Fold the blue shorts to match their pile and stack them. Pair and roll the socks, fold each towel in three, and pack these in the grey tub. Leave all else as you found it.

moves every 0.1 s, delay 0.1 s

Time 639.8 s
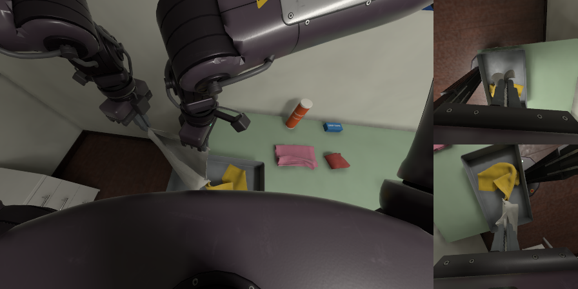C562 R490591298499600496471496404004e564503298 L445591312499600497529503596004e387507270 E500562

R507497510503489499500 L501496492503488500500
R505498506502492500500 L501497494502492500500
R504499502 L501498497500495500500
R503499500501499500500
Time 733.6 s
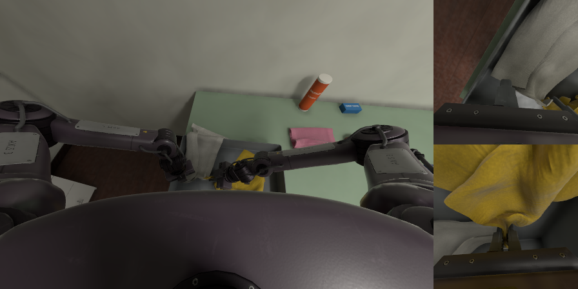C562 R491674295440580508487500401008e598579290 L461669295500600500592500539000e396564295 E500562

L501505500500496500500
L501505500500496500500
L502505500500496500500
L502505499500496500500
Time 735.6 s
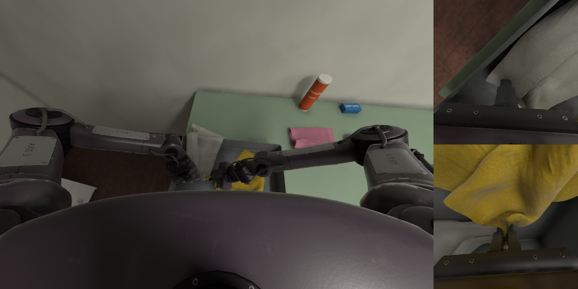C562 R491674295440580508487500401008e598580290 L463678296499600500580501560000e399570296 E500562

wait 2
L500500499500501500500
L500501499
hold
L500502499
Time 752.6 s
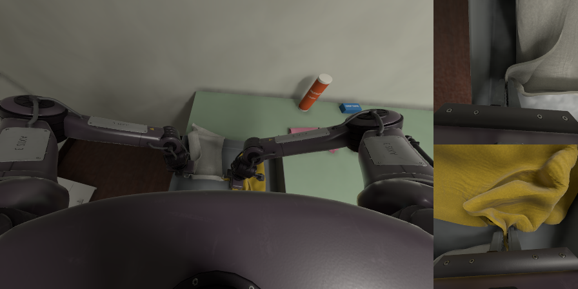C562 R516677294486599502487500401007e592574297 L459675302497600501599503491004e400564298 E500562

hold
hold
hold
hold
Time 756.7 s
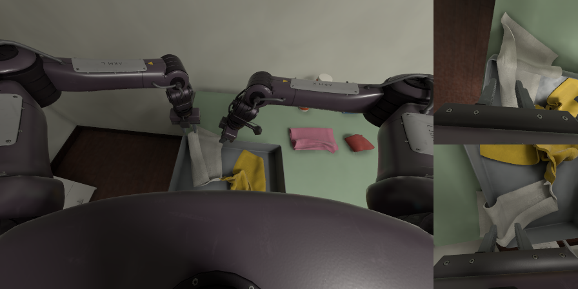C562 R503639329474596509469500405033e589554304 L467639343500600499600500501036e410542306 E500562

R487506475498515493500 L496499519501502500500
R488507477498515494500 L496499519500502500500e510496504
R489508478497515496500e474501509 L497499518500502500500
R490508479496515497500e476495508 L498499517500502500500
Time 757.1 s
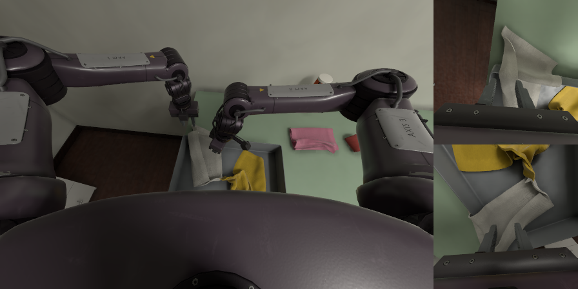C562 R497641318485598510449501414033e577556309 L466638352500600500600500498036e414540307 E500562

R490508481496514498500e480499506 L498500515501502500500
R491510482496514499500e484508503 L498502515501502500500
R492512483496515500500 L498504515502502500500
R492513484497515500500 L499507515503502500500
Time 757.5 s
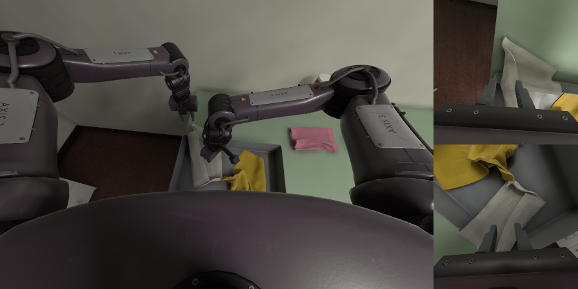C562 R493646311490599507431498428033e569558310 L465640359500600500600500495036e418541309 E500562

R492514484497515499500 L499510515504502500500
R492515484496515500500 L499512514505502499500
R492518486496515500500 L499514513505502499500
R493520486497515500500 L499516514506502500500
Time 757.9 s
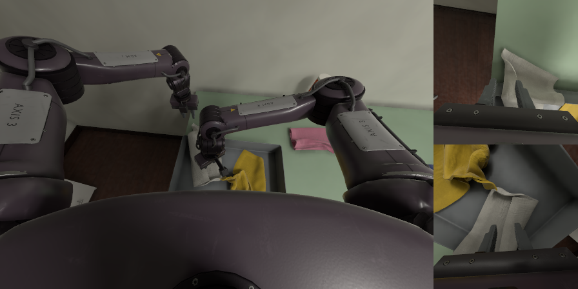C562 R489653304492600504416495446033e564565310 L464645366501600506600499491036e420544310 E500562

R494520487497516500500 L500518513507502500500
R495521489497516500500 L500519512507502499500
R494522490497516500500 L501520512508501499500
R495522491498516500500 L501520511508501499500
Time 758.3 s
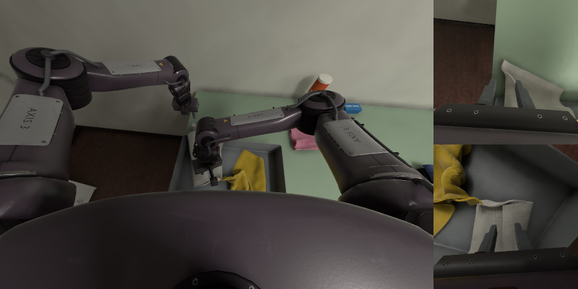C562 R486663299493600501405493468033e560574308 L464653372502599516599499489036e420550310 E500562

R497518493498513500500 L501517508506501499500
R498513495499509500500 L501511505504501500500
R499506497 L501505501
R501501499500501500500 L501500500501500500500
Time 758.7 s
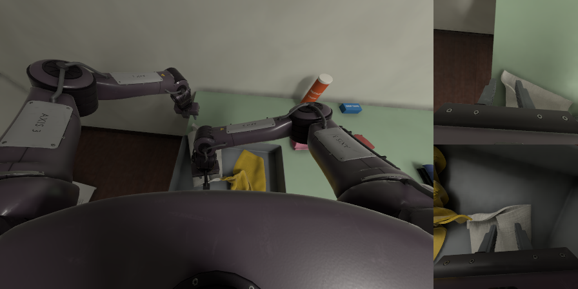C562 R485670297493600499401493485033e559578306 L464660376503597523599500487036e421553310 E500562

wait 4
L501499498
hold
L501498498
hold
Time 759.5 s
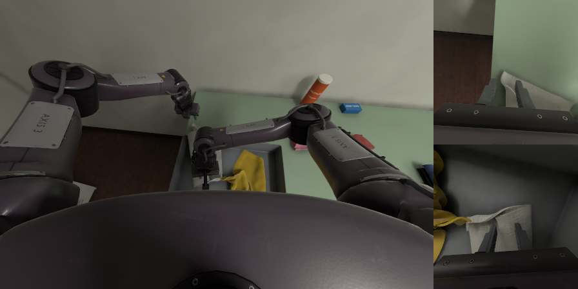C562 R485670297493600499401493485033e559578306 L464660376503597524599500487036e421553310 E500562

hold
L501499499
R501499500500499501500 L501501499499503500500
R502500500500496501500 L502505499498507499500
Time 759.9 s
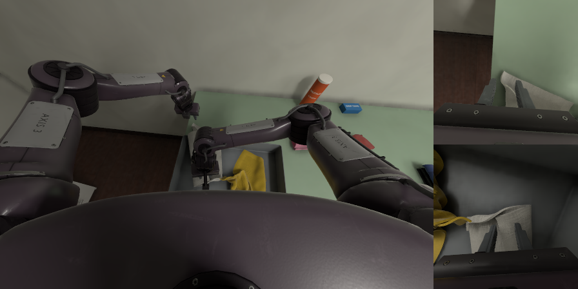C562 R485670297493600499401493485033e559578306 L464660376504597523599500485036e421553310 E500562

R502501501500494500500 L502510499496510499500
R502503501500492500500 L502514498495513499500
R502504501500492500500 L502516499495514499500
R502505501500494500500 L502515499496512499500
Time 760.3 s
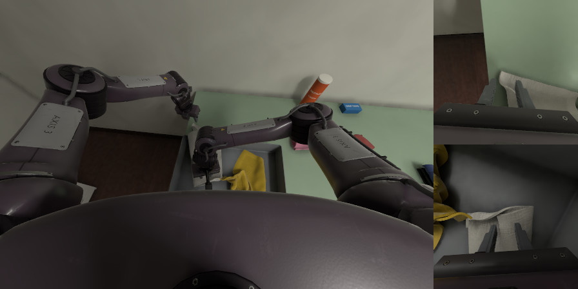C562 R485671298493600498404493474033e560578306 L465666376509598515595496468036e426557311 E500562

R502506500500496500500 L502515498497508500500
R502507499500498500500 L501516499
R501508499500499500500 L500516498500501500500
R500509499 L500515498
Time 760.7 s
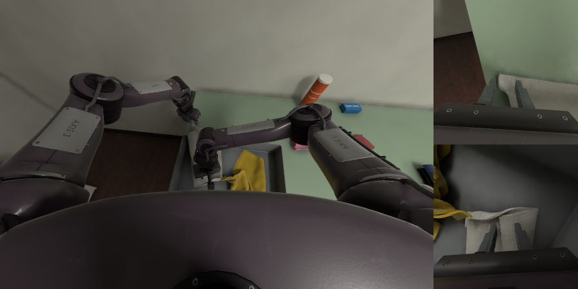C562 R486675298493600498405493470033e559579305 L465674376510599511592495461036e431562311 E500562

R500508499 L500514499500500500500
R500507499 L501510499
R501504499 L500505498
R501501499
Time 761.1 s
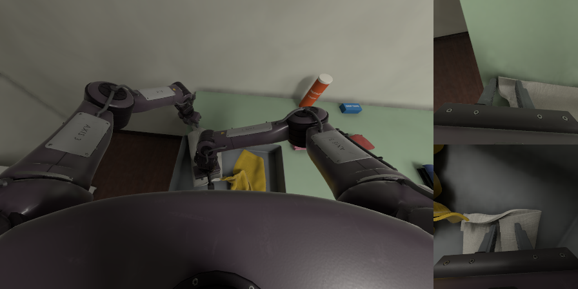C562 R485678298493600498405493470034e559580305 L465679376510599511592495461036e434566310 E500562

hold
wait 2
R501500499 L501500499
R500501499 L501501499
R500501499 L501502498
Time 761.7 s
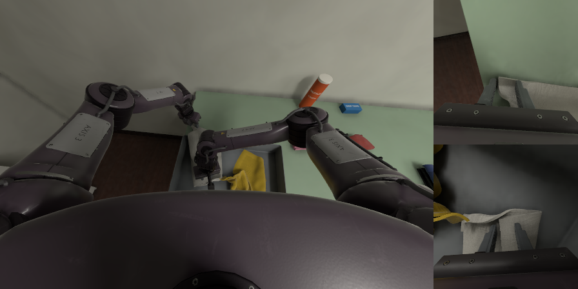C562 R486678298493600498405493470034e559581305 L465679376510599511592495461036e434567310 E500562

R501501499 L501502498
L500502499
L500502499
hold
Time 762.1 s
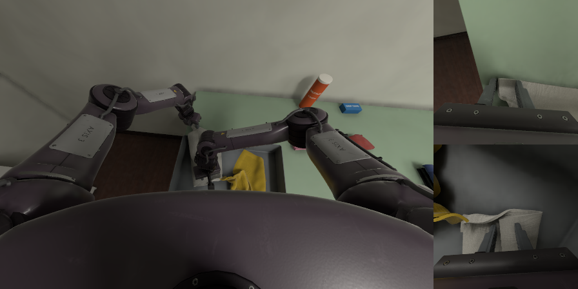C562 R486678298493600498405493470034e559581305 L465680376510599511592495461036e435568310 E500562

R500501499 L500502498
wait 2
R500500499500500500490 L500502498500500500464
R500500499500500500490
R500501499500500500490 L500501498
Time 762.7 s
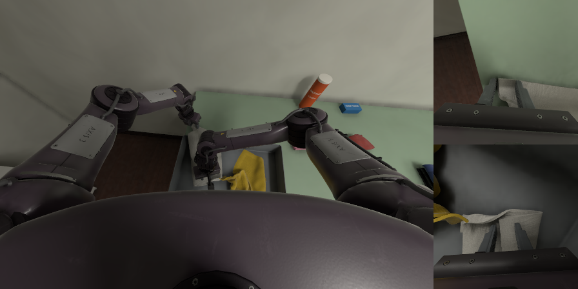C562 R485678298493600498405493470033e558581305 L465680377511599511592494461036e435568310 E500562

hold
R501500499500500500490
R501500499500500500490
R501501500500500500490
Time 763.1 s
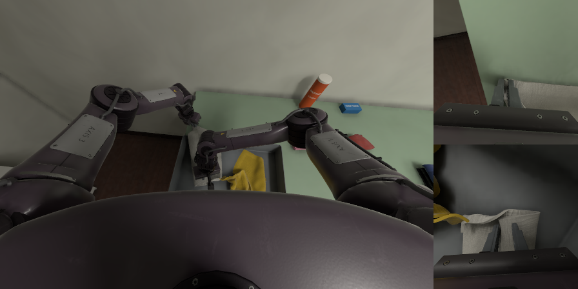C562 R485678298493600498405492470016e559581305 L465680377511599511592494461006e435568310 E500562

R500501500500500500492
R500500499500500500492
R500500499500500500492
hold
R501501500500500500495
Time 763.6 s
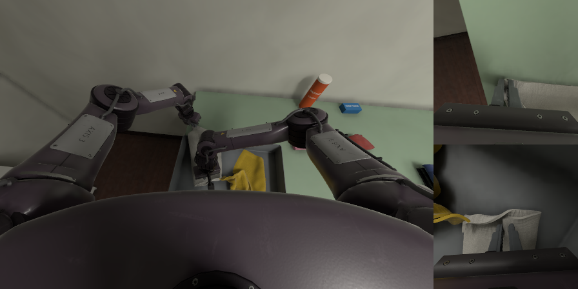C562 R485678299493600498405492470010e559581305 L465680377511599511592494461006e435568310 E500562

R501501500500500500495
R500501499500500500495
hold
hold
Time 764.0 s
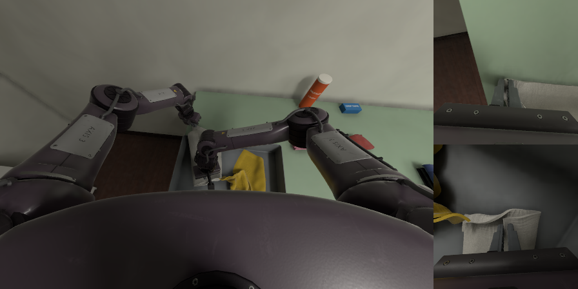C562 R485677299492600497405492470006e559581305 L465680377511599511592494461006e435568310 E500562

R501502500
hold
R501502499
hold
hold
R501502500
hold
hold
R502502499
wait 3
L501502498
hold
hold
R501500500 L501501497
R501495500e498494500 L501495497e504497499
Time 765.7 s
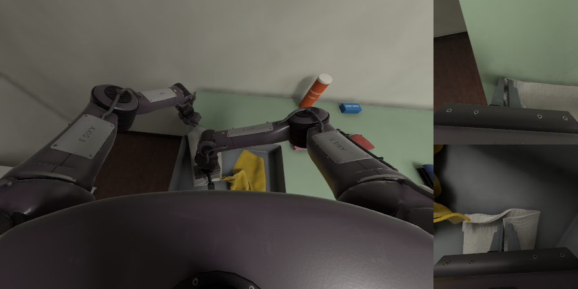C562 R485677299492600498405492470006e559580305 L465680377511599511592494461006e435568310 E500562

R501487499e498486500 L500488498e505490499
R501481499e499480500 L500481498e504483500
R501475499e500478501 L500474497e501479500
R501474499e500477501 L500473498e502478500
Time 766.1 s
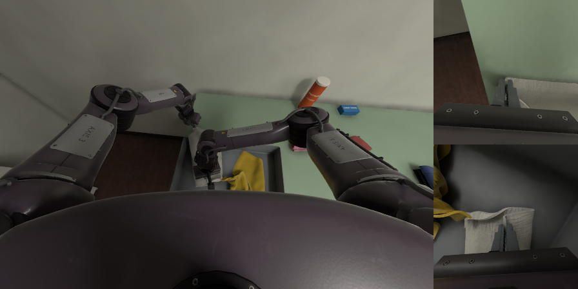C562 R486677298493600497405492470003e559579305 L465680376511599511592494461003e434566310 E500562

R500477499e499479500 L500477498e505482500
R500479499e499480500 L501478498e505483500
R500479499e499480500 L500479498e505483500
R501479499e499479500 L500479498e505483500
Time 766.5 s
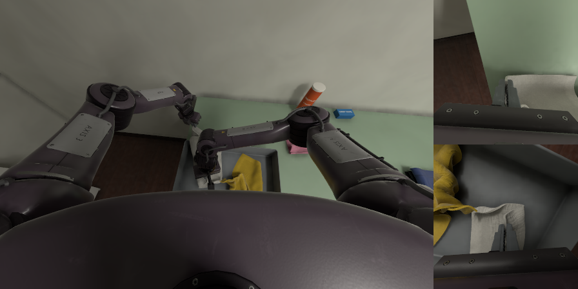C562 R486676298493600497405492470003e559579305 L466679376511599511592494461003e434565310 E500562

R501480499e499479500 L500479498e505483500
R500481499e499481500 L500480498e506484500
R500481499e499482500 L500481498e506485499
R501483499e499482499 L501483498e507487499
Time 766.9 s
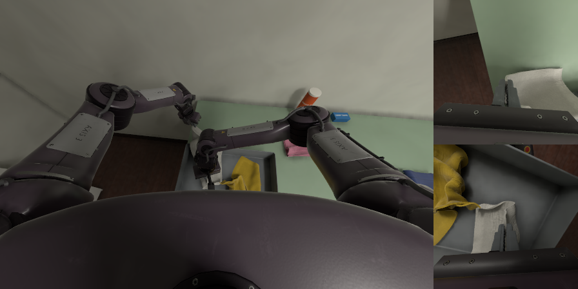C562 R485676298493600497405492470003e559579305 L465679376511599511592494461003e434566310 E500562

R501488499e499484499 L501487498e509491498
Le508497499
hold
hold
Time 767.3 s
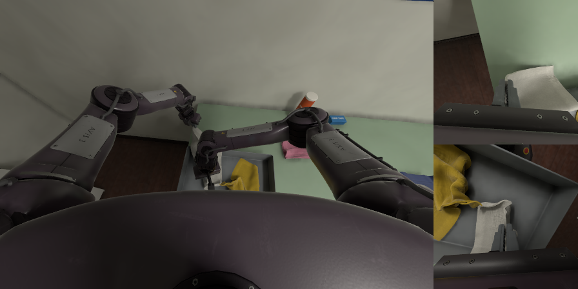C562 R486678298493600497405492470003e559581305 L466681376510599511592495461003e435568310 E500562

hold
hold
hold
hold
hold
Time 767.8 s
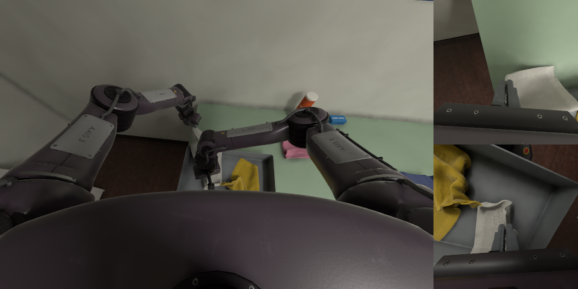C562 R486678298493600497405492470003e559581305 L466680376511599511592494461003e435568310 E500562

hold
R501498498501500500500 L501497498
R501496497501499500500 L502494498501499501500
R501495496 L503493499
R501495496 L503493499501499500500
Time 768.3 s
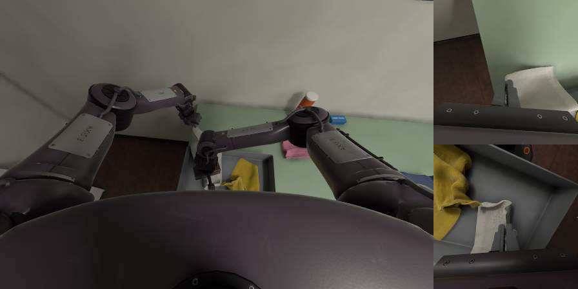C562 R486677297493600498405492470003e559580305 L466679376510599512592496462003e435567310 E500562

R501495496501500501500 L504494498500499500500
R501495497 L503494498500499500500
R501496497 L503494498501499501500
R501496497500499500500 L502494499501499501500
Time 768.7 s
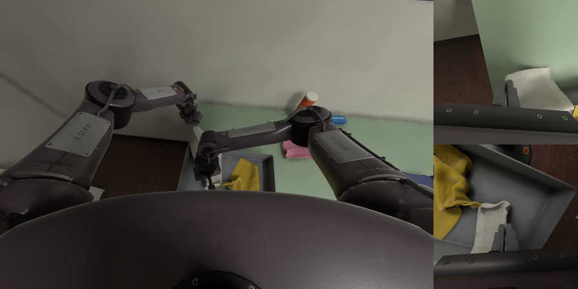C562 R486675296492600499405492469003e560580305 L467677376509599513593496463003e434565310 E500562

R501495497 L503494499501499500500
R501495497501499501500 L503494499501498500500
R501496496 L503494498
R501496496 L504494498
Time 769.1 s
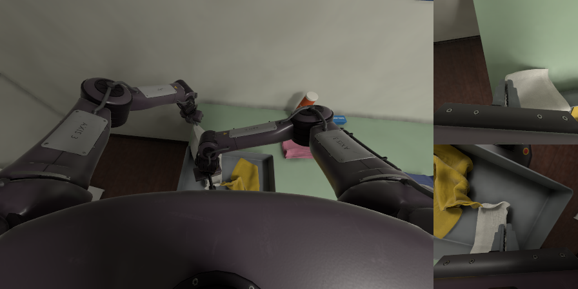C562 R486673295491600500406491468003e561579305 L469675376509599514593497464003e433563311 E500562

R501495496 L504494499500499501500
R501495497 L503494499
R501496497500499501500 L503494499501499500500
R501496497501499501500 L503494498501499500500
